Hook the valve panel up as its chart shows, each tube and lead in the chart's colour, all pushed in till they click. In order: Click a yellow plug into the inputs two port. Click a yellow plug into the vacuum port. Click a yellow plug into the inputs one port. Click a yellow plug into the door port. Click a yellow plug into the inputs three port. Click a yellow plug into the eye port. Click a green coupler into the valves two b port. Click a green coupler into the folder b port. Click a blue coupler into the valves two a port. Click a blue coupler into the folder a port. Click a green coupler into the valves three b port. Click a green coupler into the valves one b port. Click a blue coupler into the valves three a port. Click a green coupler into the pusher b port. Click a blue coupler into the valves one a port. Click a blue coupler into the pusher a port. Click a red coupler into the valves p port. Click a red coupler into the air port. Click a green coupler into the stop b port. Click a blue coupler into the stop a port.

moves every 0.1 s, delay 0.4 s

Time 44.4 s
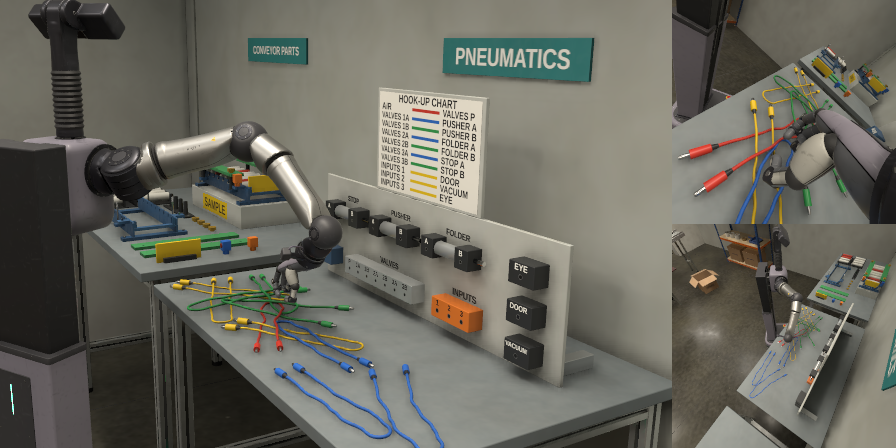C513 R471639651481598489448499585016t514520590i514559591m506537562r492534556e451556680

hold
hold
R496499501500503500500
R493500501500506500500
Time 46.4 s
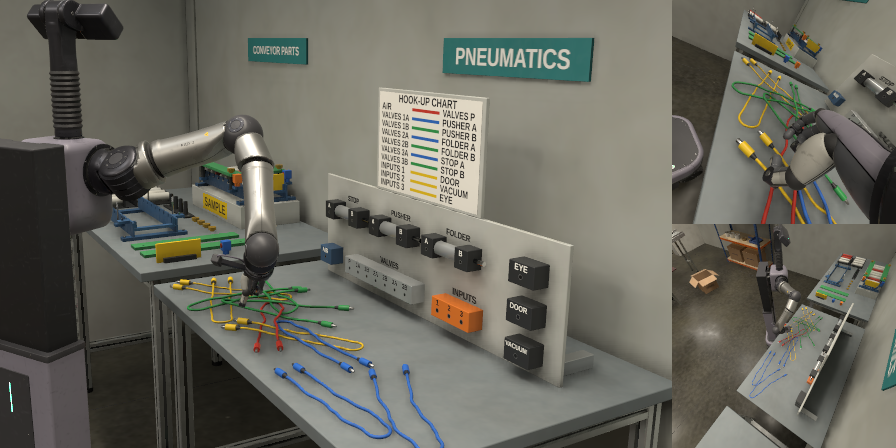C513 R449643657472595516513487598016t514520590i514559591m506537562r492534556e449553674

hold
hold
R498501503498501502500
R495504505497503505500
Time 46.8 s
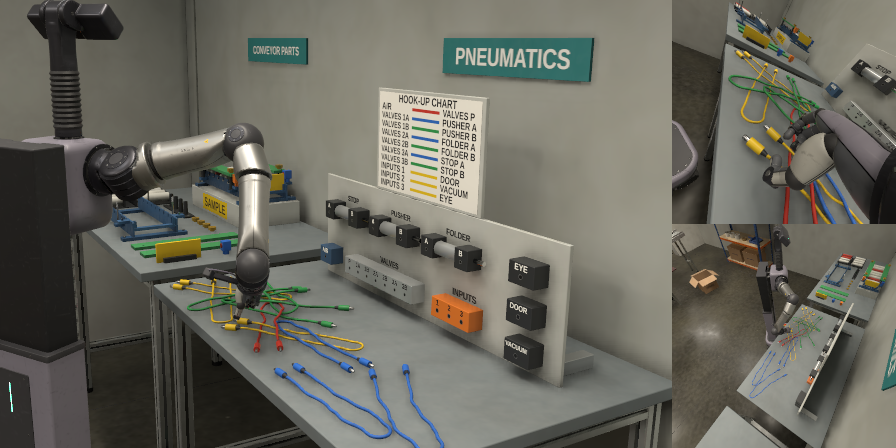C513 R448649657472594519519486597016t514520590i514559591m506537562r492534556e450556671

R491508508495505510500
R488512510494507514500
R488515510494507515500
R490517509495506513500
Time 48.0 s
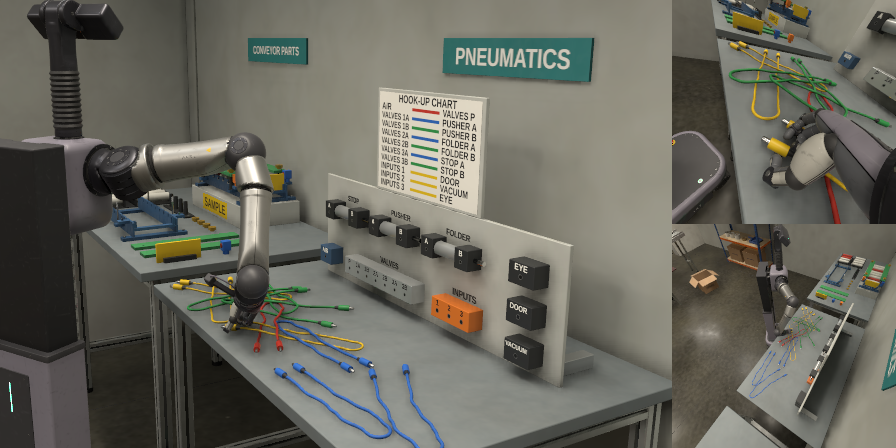C513 R443660661454587514530500595016t514520590i514559591m506537562r492534556e451561670

Rt501504501
Ri501496500
Rt501503500i501496500
Ri500496501
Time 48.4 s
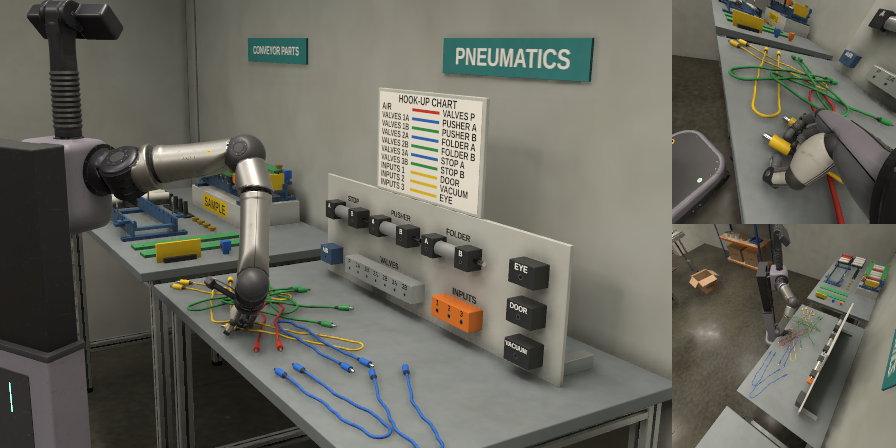C513 R443661661454588514530500595015t514520590i514558591m506537562r492534556e451562670

Rt500502500i500496501
Rt500502500i501495500
Rt500503500i500500499
Rt500499499i500499499
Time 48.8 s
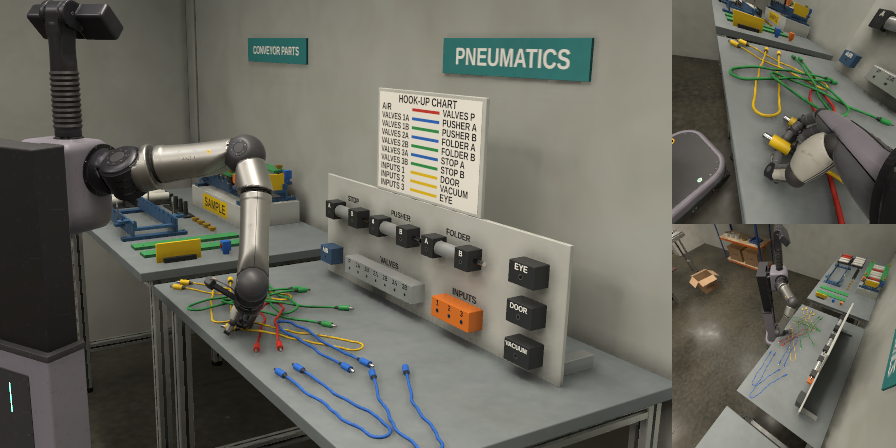C513 R443661661454588514530500595007t515525590i515553592m506537562r492534556e451562670

Rt501508496i502490495m500500499r500500499
Rt502517490i504482489m500500497r500500498
Rt503523486i505478484r500500498
Rm500500497r500500498
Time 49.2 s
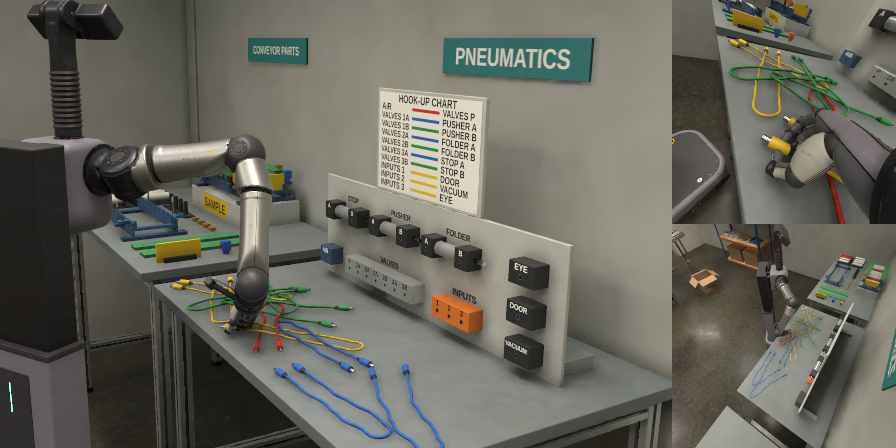C513 R443661661454588514530500595006t515526590i515551592m506537562r492534555e451562670

Rt503523486m500500497r500500498
Rt503523485i505478484r500500498
Rt503523485m500500497r500500498
hold
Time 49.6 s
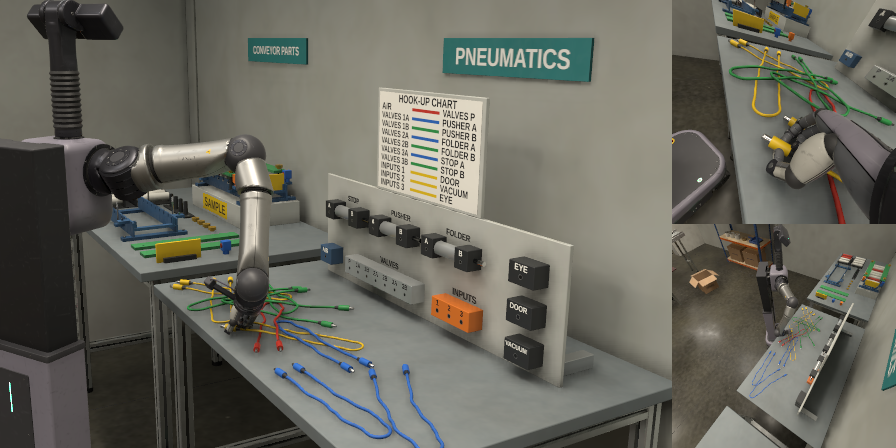C513 R443661661454588514530500595003t515527590i515549591m506537559r492534553e451562670

Ri505477482m500500498r500500498
hold
Rt503523484m500501498r500501498
hold
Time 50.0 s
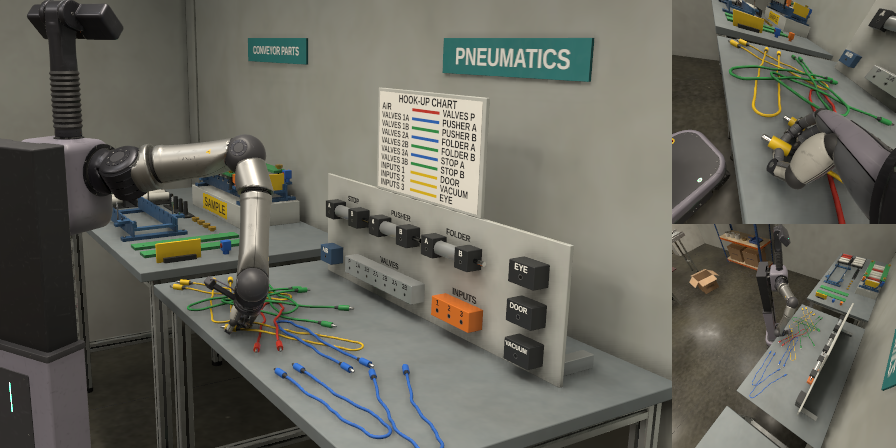C513 R443661661454588514530500595003t515528590i515549592m506537555r492534551e451562670

hold
Ri505477482r500501498
hold
hold
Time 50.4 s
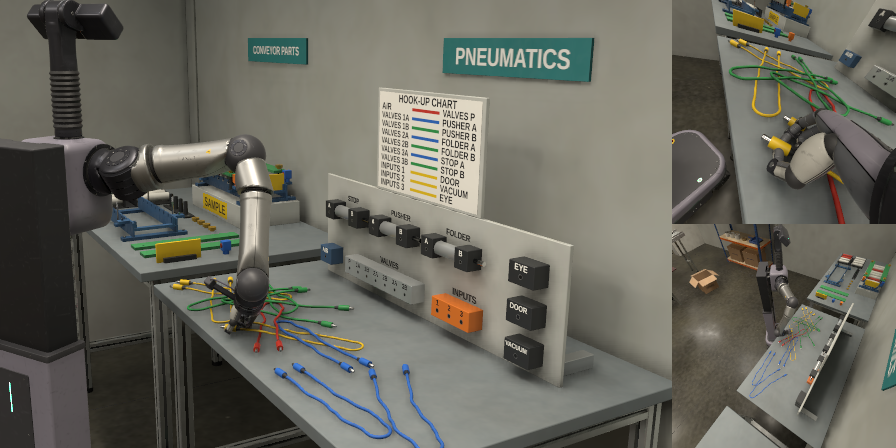C513 R443661661454588514530500595003t515528590i516549592m506538553r492535549e451562670

hold
hold
R500496501
R500492501
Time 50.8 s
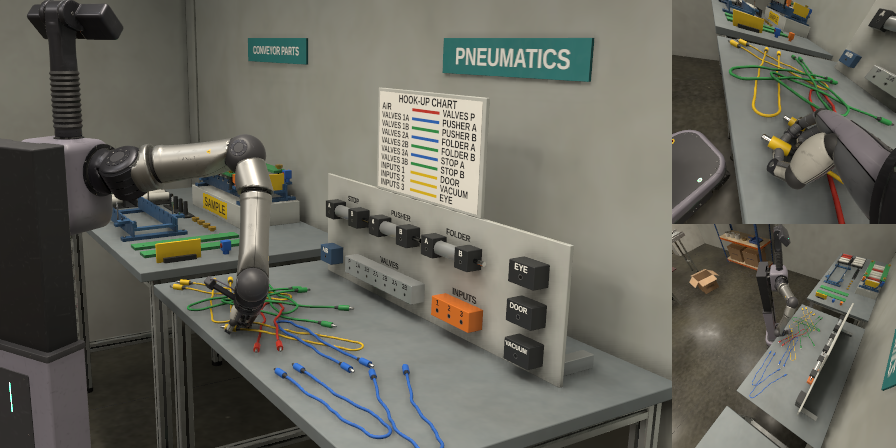C513 R443661661454588514530500595003t515528590i515549592m506538553r492536547e451562670

R500483502e499489506
R500475503500501500500
R500467505501501501500
R500463506
R500459507501501501500
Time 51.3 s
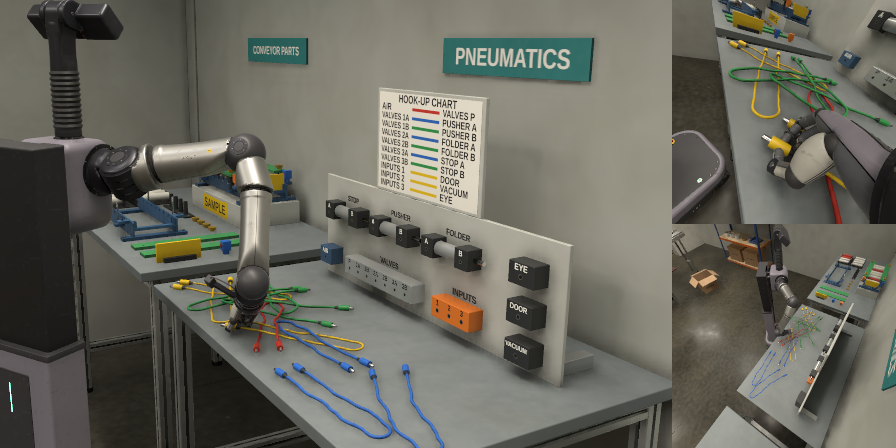C513 R443659661454588514530501595003t515528590i515549592m506538553r492536547e451560671

R501455507501502501500
R501449506501503501500
R500443505501504502500e488472523
R500438504502504502500e485470522
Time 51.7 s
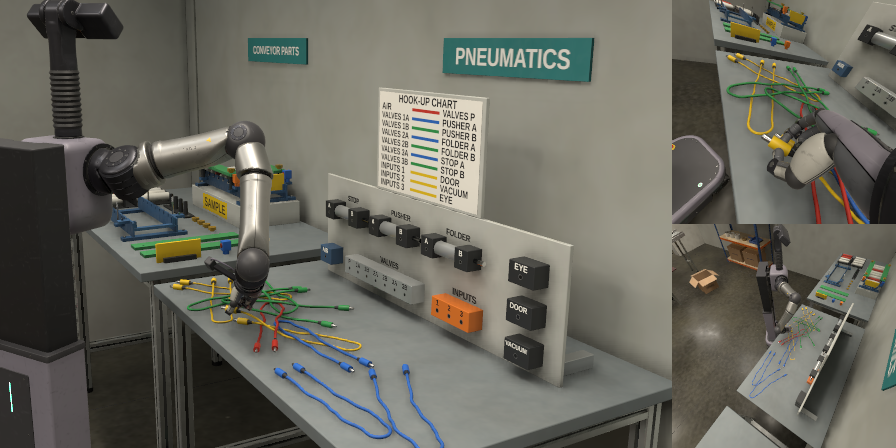C513 R443647662454587515531500595003t515528590i515549592m506538553r492536547e450553678

R500435504502504502500e483470519
R500434504502505502500e477463512
R500433504502505503500e470456503
R499433504502505503500e464453497
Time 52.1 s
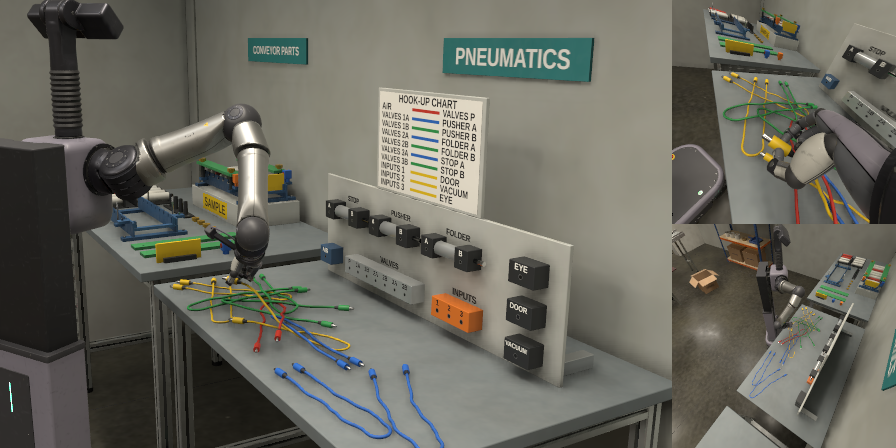C513 R444628664453586518535500594003t515528590i515549592m506538553r492536547e446543687

R499433503502504502500e463458497
R499433503502504502500e467467503
R500434503502505502500e468472502
R502440503503506503500e471476498
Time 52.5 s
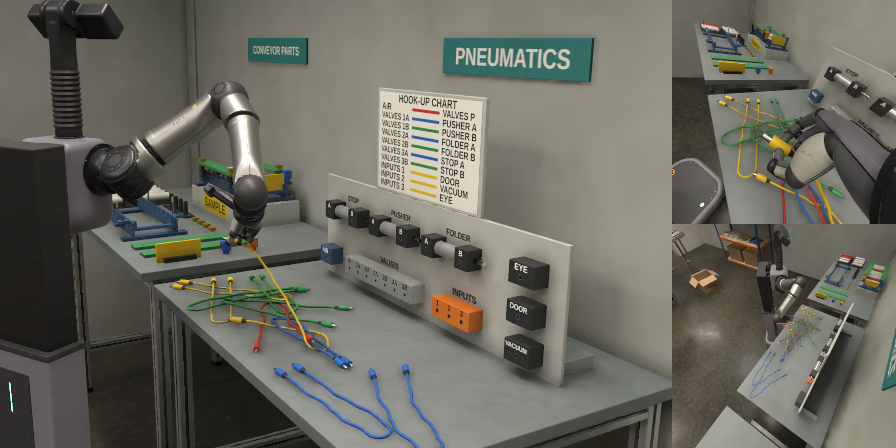C513 R444606666452585523541499591003t515528590i515549592m506538553r492536547e436529690

R505450502504507503500e478483495
R511468500505510504500e492493491
R517486498506513504500
R523501496507515505500
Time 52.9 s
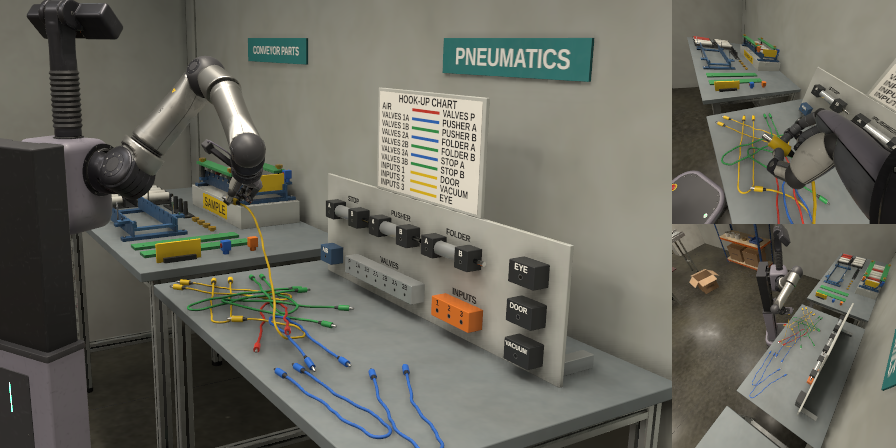C513 R444583667452583527546498589003t515528590i515549592m506538553r492536547e425518691

R525509495507517505500
R526513495508517504500
R525514495508518503500
R525514496507517502500
